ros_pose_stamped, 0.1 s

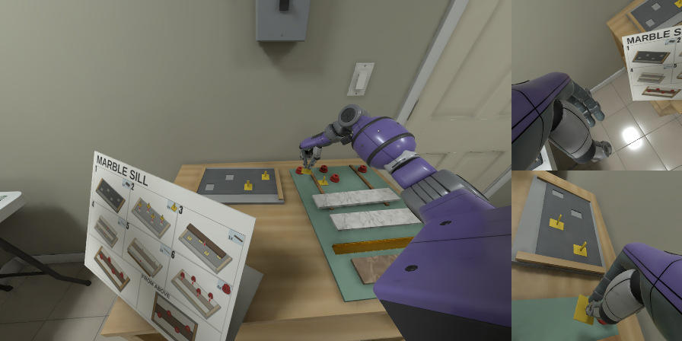R 520 -510 91, 0 0 -100, 88 47 0, 0, tips 15 37 124, 17 50 125, 6 45 63, -10 43 55. L 559 292 423, -37 21 -91, -79 44 42, 30, tips 15 -24 125, 23 -69 125, 6 -69 125, -10 -40 66. Base. Head -33 36. Camera 171 -48 467, 67 -44 -59, -55 -83 0
right_pose: {position: {x: 0.5201, y: -0.5101, z: 0.0911}, orientation: {x: -0.515, y: -0.857, z: 0.000, w: 0.001}}
right_gripper: {position: 0.0000}
right_thumb: {thumb_x: 0.0148, thumb_y: 0.0373, thumb_z: 0.1244}
right_index: {index_x: 0.0169, index_y: 0.0498, index_z: 0.1250}
right_middle: {middle_x: 0.0062, middle_y: 0.0447, middle_z: 0.0628}
right_ring: {ring_x: -0.0100, ring_y: 0.0435, ring_z: 0.0555}
left_pose: {position: {x: 0.5586, y: 0.2924, z: 0.4232}, orientation: {x: 0.494, y: -0.842, z: -0.187, w: 0.110}}
left_gripper: {position: 0.0298}
left_thumb: {thumb_x: 0.0152, thumb_y: -0.0244, thumb_z: 0.1246}
left_index: {index_x: 0.0234, index_y: -0.0691, index_z: 0.1249}
left_middle: {middle_x: 0.0059, middle_y: -0.0692, middle_z: 0.1252}
left_ring: {ring_x: -0.0101, ring_y: -0.0402, ring_z: 0.0658}
base: {forward: 0.0000, left: 0.0000, turn_left: 0.000}
head: {pan: -0.583, tilt: 0.633}

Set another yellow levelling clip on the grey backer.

right_pose: {position: {x: 0.5202, y: -0.5101, z: 0.0910}, orientation: {x: -0.515, y: -0.857, z: -0.001, w: 0.001}}
right_thumb: {thumb_x: 0.0175, thumb_y: 0.0513, thumb_z: 0.1195}
right_index: {index_x: 0.0179, index_y: 0.0447, index_z: 0.1220}
right_middle: {middle_x: 0.0062, middle_y: 0.0448, middle_z: 0.0628}
right_ring: {ring_x: -0.0100, ring_y: 0.0436, ring_z: 0.0555}
left_pose: {position: {x: 0.5586, y: 0.2925, z: 0.4235}, orientation: {x: 0.494, y: -0.842, z: -0.187, w: 0.110}}
left_gripper: {position: 0.0297}
left_thumb: {thumb_x: 0.0154, thumb_y: -0.0241, thumb_z: 0.1247}
left_middle: {middle_x: 0.0059, middle_y: -0.0694, middle_z: 0.1258}
left_ring: {ring_x: -0.0101, ring_y: -0.0402, ring_z: 0.0659}
base: {forward: 0.0134, left: 0.0224, turn_left: 0.000}
head: {pan: -0.582, tilt: 0.633}
